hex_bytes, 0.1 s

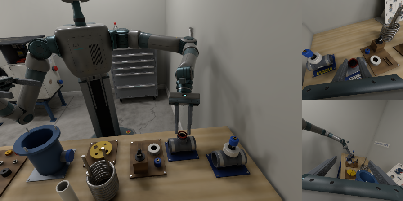R -534 276 572, 99 7 -14, -13 -14 -98, 128. L 110 459 481, -12 69 -72, -99 -1 15, 38. Base. Camera 568, -2 53 85, 100 5 0

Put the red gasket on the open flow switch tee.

8008008008008008000007F0805810800800800C4E800800800
